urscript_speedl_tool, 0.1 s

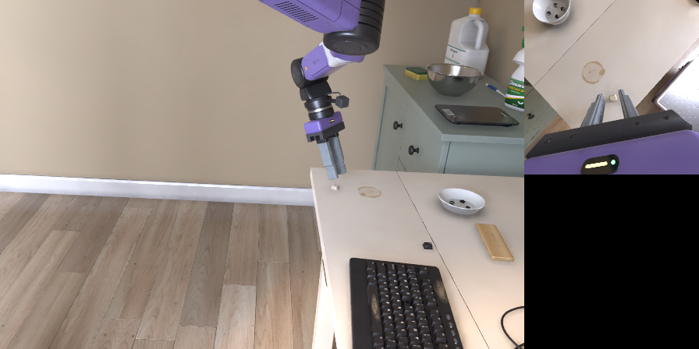R 213 538 1204, 32 92 -24, -59 0 -81, 32. Camera 585, 2 42 91, 100 -4 0

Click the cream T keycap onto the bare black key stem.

speedl(in_tool([0.008, 0.007, 0.034, -0.01, 0.09, -0.07]), a=5)
rq_move(181)
